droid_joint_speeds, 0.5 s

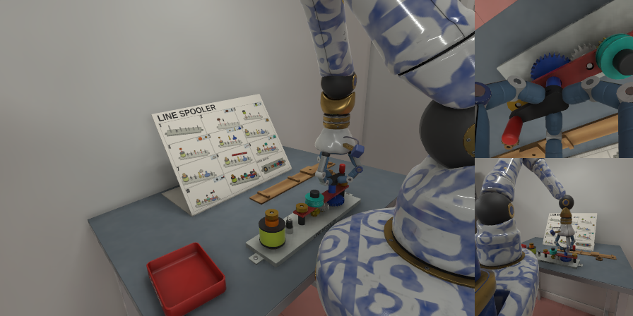R joints 1 33 -61 136 51 38 -109, 244 -255 873, 1 0 -100, 99 12 1, 21, tips 0 -18 131, 15 9 130, -16 10 131. Torso joints 530. Base. Camera 178 395 1185, 43 -83 -35, -90 -43 -8

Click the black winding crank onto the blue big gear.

[0.04, 0.02, 0.05, 0.00, 0.04, -0.02, -0.03, 0.95, 0.000, 0.000, 0.000, 0.000, 0.000, 0.000, 0.000, 0.000, 0.000, 0.000, 0.000, 0.000, 0.000]
